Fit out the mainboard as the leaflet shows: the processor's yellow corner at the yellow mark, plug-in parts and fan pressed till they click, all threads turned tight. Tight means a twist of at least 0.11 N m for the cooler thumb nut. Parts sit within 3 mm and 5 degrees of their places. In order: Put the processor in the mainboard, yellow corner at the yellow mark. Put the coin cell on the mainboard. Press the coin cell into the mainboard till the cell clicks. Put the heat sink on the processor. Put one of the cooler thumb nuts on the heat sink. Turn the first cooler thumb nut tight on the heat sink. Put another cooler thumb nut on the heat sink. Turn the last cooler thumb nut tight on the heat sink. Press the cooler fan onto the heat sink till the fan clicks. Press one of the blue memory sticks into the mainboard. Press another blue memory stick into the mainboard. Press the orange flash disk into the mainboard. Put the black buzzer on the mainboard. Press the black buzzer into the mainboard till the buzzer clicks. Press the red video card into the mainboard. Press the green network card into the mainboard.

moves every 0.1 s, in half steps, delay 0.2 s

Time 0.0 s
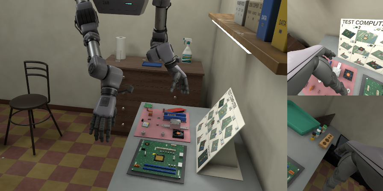C522 R476624471500600500485500401096t515488623i526605624m505606625r484606622l460602603e442527552 L556613559497592462423473442096t515512623i526395624m505394625r484394622l460398603e532567644

hold
R499500498
R493502494496502499500
R485506486488506497500
R475510475483508494500
R463514468477510492500
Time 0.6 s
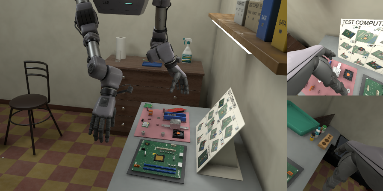C522 R474624470501600496483497402096t515488623i526605624m505606625r484606622l460602603e442528553 L556613559497592462423473442096t515512623i526395624m505394625r484394622l460398603e532567644

R449516465469510490500e480546524
R441516465464510487500
R432514468461510484500
R422516481459506483500
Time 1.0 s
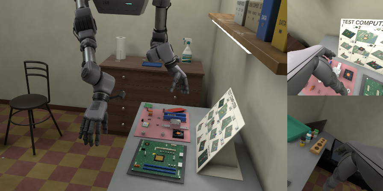C522 R465627462507597476475479405096t515488623i526605624m505606625r484606622l460602603e438538558 L556613559497592462423473442096t515512623i526395624m505394625r484394622l460398603e532567644

R417516496459500483500
R403510509462496488500
R389506522466494498500e464572578
R380502536470492505500e464568584
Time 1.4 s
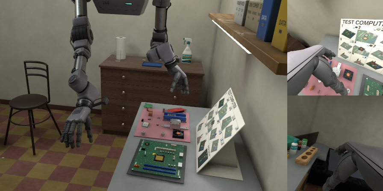C522 R448629459517585451471457415096t515488623i526605624m505606625r484606622l460602603e431552569 L556613559497592462423473442096t515512623i526395624m505394625r484394622l460398603e532567644

R382496551477488509500e463564592
R386494568484484513500e459558597
R393492582492482516500
R398492596498480518500
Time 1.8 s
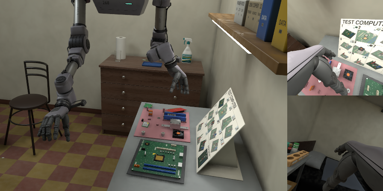C522 R424629468518577439481442421096t515488623i526605624m505606625r484606622l460602603e423565587 L556613559496592462423473442096t515512623i526395624m505394625r484394622l460398603e532567644

R409488601506480518500
R415484607512482519500
R421480608517486521500
R428476606519492521500
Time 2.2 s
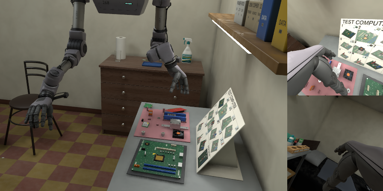C522 R405627489516581444501443418096t515488623i526605624m505606625r484606622l460602603e414573610 L556613559496592462423473442096t515512623i526395624m505394625r484394622l460398603e532567644

R433470601519496521500
R443468595519498521500
R449464586519500521500
R456460578518504519500
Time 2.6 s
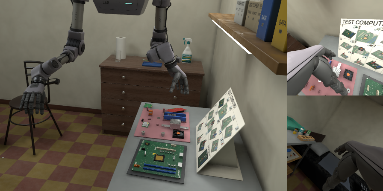C522 R391621511505590457512456411096t515488623i526605624m505606625r484606622l460602603e407574629 L556613559496592462423473442096t515512623i526395624m505394625r484394622l460398603e532567644

R463460567515506516500
R472464553511506513500
R477470544507506512500
R484476531506504510500
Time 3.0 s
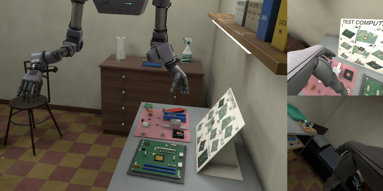C522 R382614526492594467514468406096t515488623i526605624m505606625r484606622l460602603e402571642 L556613559496592462423473442096t515512623i526395624m505394625r484394622l460398603e532567644

R491486518
R496492507501502502500
hold
hold
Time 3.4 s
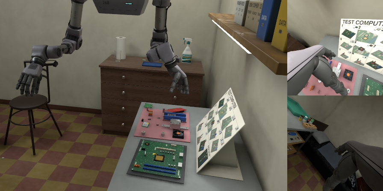C522 R380610531487594470513471405096t515488623i526605624m505606625r484606622l460602603e401570647 L556613559497592462423473442096t515512623i526395624m505394625r484394622l460398603e532567644

R500500500
hold
B500500502
B499499506
B498497511
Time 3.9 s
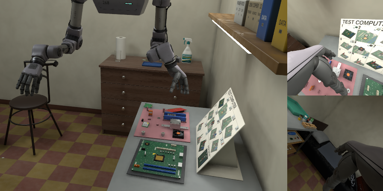C522 R380610531487595470513471405096t515488623i526605624m505606625r484606622l460602603e401570647 L556613559497592462423473442096t515512623i526395624m505394625r484394622l460398603e532567644

B497495518
B496493524
B496491531
B495490536
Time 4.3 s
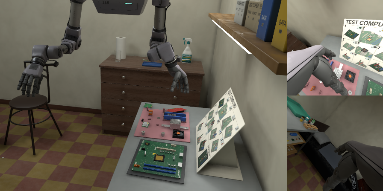C522 R383610528489594469517471406096t515488623i526605624m505606625r484606622l460602603e399570644 L558613565498592461426473438096t515512623i526395624m505394625r484394622l460398603e530567648

B494489542
B493488547
B492486552
B492484557
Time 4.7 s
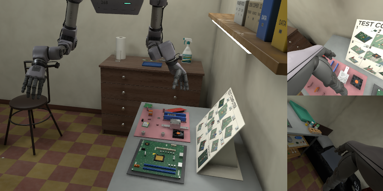C522 R391610521492595468528471408096t515488623i526605624m505606625r484606622l460602603e393570638 L560613577503592461434473430096t515512623i526395624m505394625r484394622l460398603e523567657

B491483561
B491482566
B490481570
B490480573
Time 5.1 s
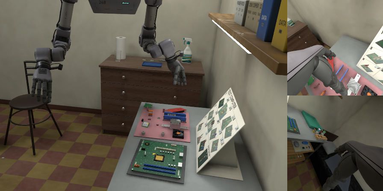C522 R405610512498595467543471415096t515488623i526605624m505606625r484606622l460602603e386570628 L561613597509592462447473420096t515512623i526395624m505394625r484394622l460398603e510567669

B489479577
B489478580
B489477584
B489476584
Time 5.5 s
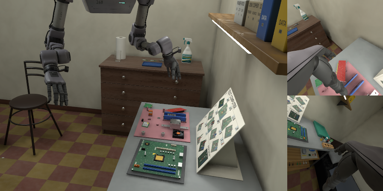C522 R423610504505595468561471426096t515488623i526605624m505606625r484606622l460602603e380570614 L558613622517592465466473410096t515512623i526395624m505394625r484394622l460398603e492567681

B488476586
B488476589
B488476589
B488475589
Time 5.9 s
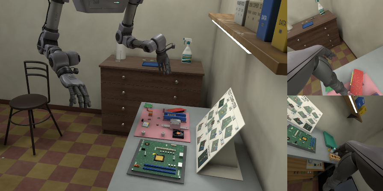C522 R446610501513595470577472443096t515488623i526605624m505606625r484606622l460602603e377570596 L547613648525592471489473404096t515512623i526395624m505394625r484394622l460398603e469567689

B487474591
B487474592
B488475591
B489476589
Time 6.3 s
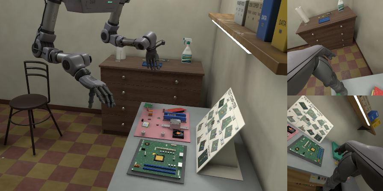C522 R469610504520595474589472465096t515488623i526605624m505606625r484606622l460602603e378570578 L529613672532592478514473405096t515512623i526395624m505394625r484394622l460398603e443567692

B489476586
B488477584
B488478582
B489479579
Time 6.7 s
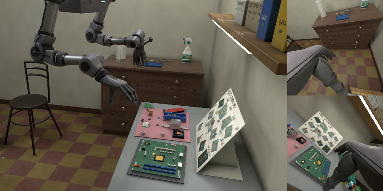C522 R491610512526595480595472489096t515488623i526605624m505606625r484606622l460602603e384570561 L507613690537592487538473411096t515512623i526395624m505394625r484394622l460398603e419567687

B490479576
B490480573
B490480571
B491482565
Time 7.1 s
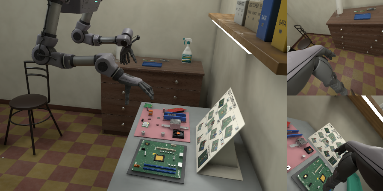C522 R509610524530595486595472510096t515488623i526605624m505606625r484606622l460602603e393570548 L484613701539592496556473422096t515512623i526395624m505394625r484394622l460398603e399567679

B491483561
B492485557
B492486553
B493488546
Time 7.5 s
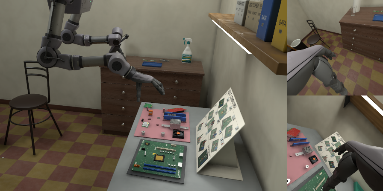C522 R520610536532595492592471527096t515488623i526605624m505606625r484606622l460602603e402570539 L464613705539592503570473434096t515512623i526395624m505394625r484394622l460398603e384567668

B494489541
B495490537
B496491531
B496493525
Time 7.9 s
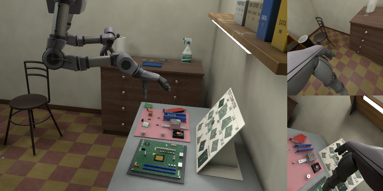C522 R526610545532595496588472538096t515488623i526605624m505606625r484606622l460602603e409570534 L450613707538592507577473442096t515512623i526395624m505394625r484394622l460398603e375567660

B497495518
B498497511
B499498506
hold
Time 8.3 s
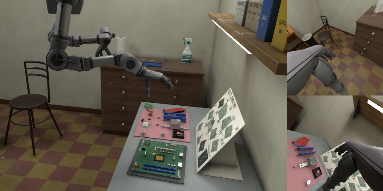C522 R529610550533595498585471543096t515488623i526605624m505606625r484606622l460602603e413570531 L443613706537592510580473447096t515512623i526395624m505394625r484394622l460398603e372567656

hold
hold
R500502500 L500502500
R500510500e500510500 L500510500e500510500
R500524500e500526500 L500524500e500526500
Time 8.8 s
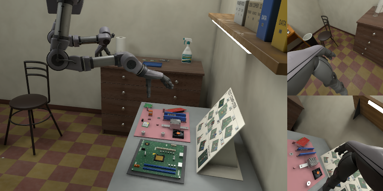C522 R529610550533595498585471544096t515488623i526605624m505606625r484606622l460602603e413570531 L443613706537592510581473447096t515512623i526395624m505394625r484394622l460398603e372567655

R500540500e500540500 L500540500e500540500
R500552500e500546502 L500552500e500544500
R500554500e499544504 L500554500e498542500
R500548500e500544502 L500548500e500542500
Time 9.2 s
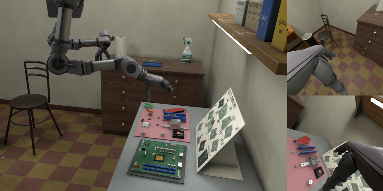C522 R529618550533595498585471544096t515488623i526605624m505606625r484606622l460602603e413577531 L443621706537592510581473447096t515512623i526395624m505394625r484394622l460398603e372574655

R500540500e500544500 L500542500e500542500
R500542500e500544500 L500542500e500544500
R500542500e500544500 L500542500e500544500
R500542500e500544500 L500542500e500544500
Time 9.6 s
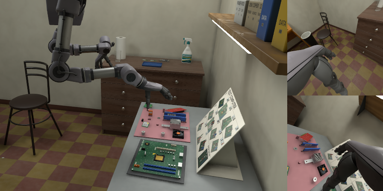C522 R529627550533595498585471544096t515488623i526605624m505606625r484606622l460602603e413586531 L443630706537592510581473447096t515512623i526395624m505394625r484394622l460398603e371583655

R500540500e500542500 L500540500e500542500
R500536500e500542498 L500536500e500542500
R500524500e501534496 L500524500e500536500
hold
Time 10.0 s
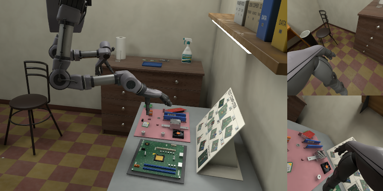C522 R529636550533595498585471544096t515488623i526605624m505606625r484606622l460602603e413595531 L443639706537592510581473447096t515512623i526395624m505394625r484394622l460398603e372591655

hold
L500500500
hold
hold
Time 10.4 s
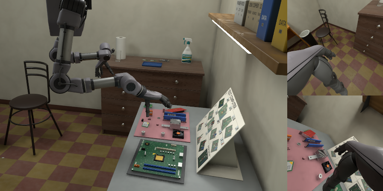C522 R529637550533594498585471544096t515488623i526605624m505606625r484606622l460602603e413597531 L443640706537592510581473447096t515512623i526395624m505394625r484394622l460398603e372594655

Rm500499500
Rm500488501r501494501l500499500
Rm500457488r503467498l504482506
Ri500499500m500442464r505439474l510452499
Rm500456455r504445453l512439474
Rm500480465r502470450l508457454
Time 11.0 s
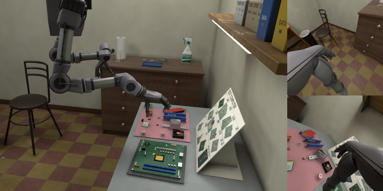C522 R529637550533595498585471544081t515488623i526605625m505563613r487570618l465581609e413597531 L443640706537592510581473447096t515512623i526395624m505394625r484394622l460398603e372594655

Rr500493469l503483459
Rm500498493l500499479
Rm500499495r500500496
Rm500500497 B499500503
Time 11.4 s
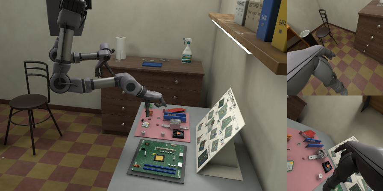C522 R529637550533594498585471544071t515488623i526604624m505544578r489540568l473537562e413597531 L443640706537592510581473447096t515512623i526395624m505394625r484394622l460398603e372594655

B498501513
B496501529
B493502545
B490502558
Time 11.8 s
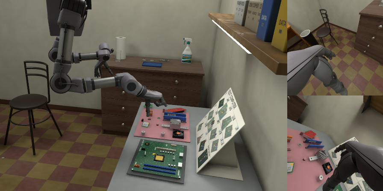C522 R530637555533595499584471547071t515488623i526604624m505544575r489540566l473537560e415597531 L439640708537592511582473450096t515512623i526395624m505394625r484394622l460398603e369594654

B489503568
B488503574
B488503575
B489503570
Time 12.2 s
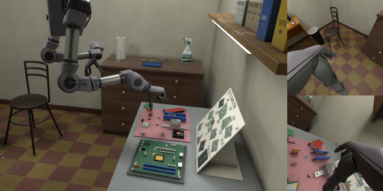C522 R534637579532595505574471561071t515488623i526604624m505544575r489540566l473537560e424597535 L415640712534592518590473466096t515512623i526395624m505394625r484394622l460398603e357594647

B490502562
B492502551
B494501538
B497501520
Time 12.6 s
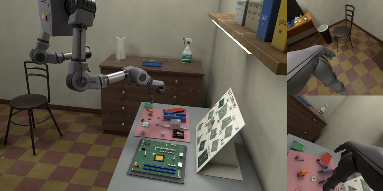C522 R532637602531595511561472574071t515488623i526604624m505544575r489540566l473537560e433597539 L392640712531592524595473483096t515512623i526395624m505394625r484394622l460398603e346594637

hold
hold
hold
hold
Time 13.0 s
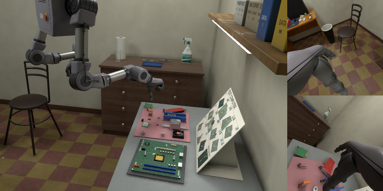C522 R532637607530595512559471576071t515488623i526604624m505544575r489540566l473537560e435597540 L387640712530592525595473487096t515512623i526395624m505394625r484394622l460398603e344594635

hold
R496504491499488498500t500502500i499494501
R491512477497472495500t500505501i499491501
R484522459494450492500t500508501i499489501
R479528445492430490500t500509501i499489499
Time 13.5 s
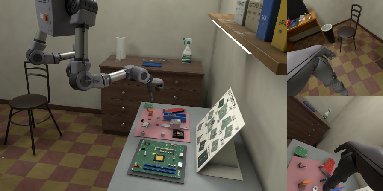C522 R531638606531594513554471579068t515489623i525601625m505544575r489540566l473537560e436595535 L387640712530592525595473487096t515512623i526395624m505394625r484394622l460398603e344594635

R476532438491422487500t500510501i499489494
R477532436491420487500t500510496i499489489
R476532438490420489500t500511491i499491486
R476530440492418490500t500511487i500497493
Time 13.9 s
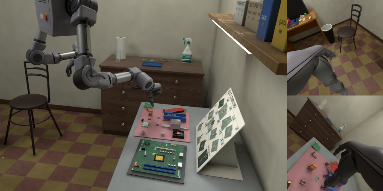C522 R527644595530593522509475596049t515500625i524585622m505544575r489540566l473537560e452580513 L387640711530592525595473487096t515512623i526395624m505394625r484394622l460398603e344594635

R476528440492418490500t500505493i500498496
R478528441492418490500t500504493
R476532438490418489500t500502501i500496498m500500499r500500499l500500499
R479534443490422489500t500510500i499490497m500500497r500500497l500500498
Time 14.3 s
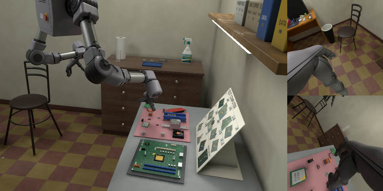C522 R521650583523592531454483587034t515512613i524579611m505544575r489540566l473537560e464574510 L387640712530592525595473487096t515512623i526395624m505394625r484394622l460398603e344594635

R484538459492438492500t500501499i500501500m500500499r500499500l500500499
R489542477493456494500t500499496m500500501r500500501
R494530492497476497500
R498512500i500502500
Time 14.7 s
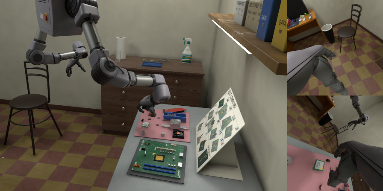C522 R517657573514593535417492555026t515518612i523574610m505544573r489540565l473537559e467579518 L387640711530592525595473487096t515512623i526395624m505394625r484394622l460398603e344594635

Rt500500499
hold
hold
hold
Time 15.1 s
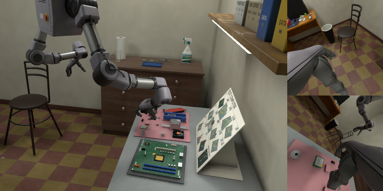C522 R517660572512593535414493550031t515515609i524578610m505544574r489540566l473537559e467581520 L387640711530592525595473487096t515512623i526395624m505394625r484394622l460398603e344594635

R499498498491496502500
R495498497480490505500
R489496495463482509500
R485498492451478513500
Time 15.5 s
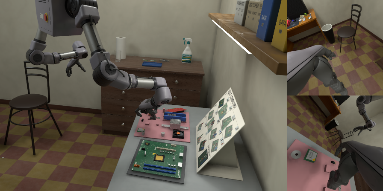C522 R516659572511594531413494548031t515515609i524578610m505544574r489540566l473537559e467582522 L387640711530592525595473487096t515512623i526395624m505394625r484394622l460398603e344594635

R489510493458482510500
R491522496469488509500
R495518497484492504500
hold
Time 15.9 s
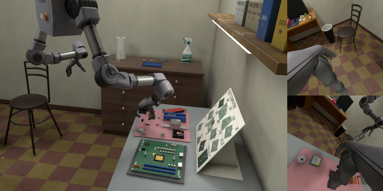C522 R514661570501600505407499538031t515515609i524578610m505544574r489540566l473537559e467589535 L387640712530592525595473487096t515512623i526395624m505394625r484394622l460398603e344594635

R500502498498500500500
hold
R497498497
R490488483500496500500
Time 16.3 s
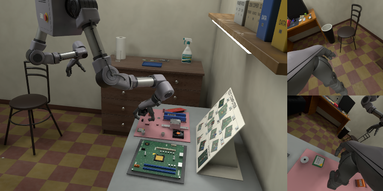C522 R513663569500600500407500536031t515515609i524578610m505544574r489540566l473537559e466590537 L387640711530592525595473487096t515512623i526395624m505394625r484394622l460398603e344594635

R482482467498492500500
R481496468498492500500
R486514480500494500500
R495516495
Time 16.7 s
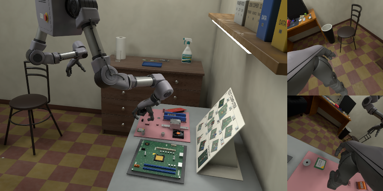C522 R511660565500600499405500533031t515515609i524578610m505544574r489540566l473537559e464588532 L387640711530592525595473487096t515512623i526395624m505394625r484394622l460398603e344594635

R499506498
hold
hold
R497516495
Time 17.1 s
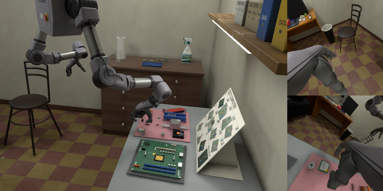C522 R510662563500600500405500531031t515515609i524578610m505544574r489540566l473537559e464589532 L387640712530592525595473487096t515512623i526395624m505394625r484394622l460398603e344594635

R497530489
R496540484
R497540487
R498534493
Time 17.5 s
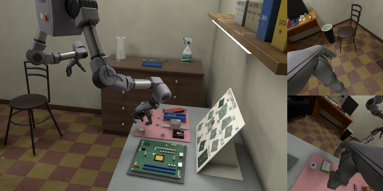C522 R509666562500600500405500531031t515515609i524578610m505544574r489540566l473537559e464590534 L387640712530592525595473487096t515512623i526395624m505394625r484394622l460398603e344594635

R499526498
R500520500
R500512500
R502506500
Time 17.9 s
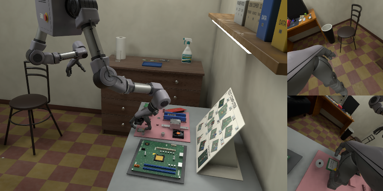C522 R509673560500600500405500531031t515515609i524578610m505544574r489540566l473537559e464591537 L387640712530592525595473487096t515512623i526395624m505394625r484394622l460398603e344594635

hold
Rt500499501
hold
R498502501500500500500
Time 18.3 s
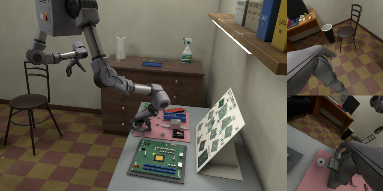C522 R509674560500600499405501531030t516516608i524578610m505544574r489540566l473537559e464591538 L387640712530592525595473487096t515512623i526395624m505394625r484394622l460398603e344594635

Rt500503501
Rt500504500
hold
R498502500t500505500
Rt500504500
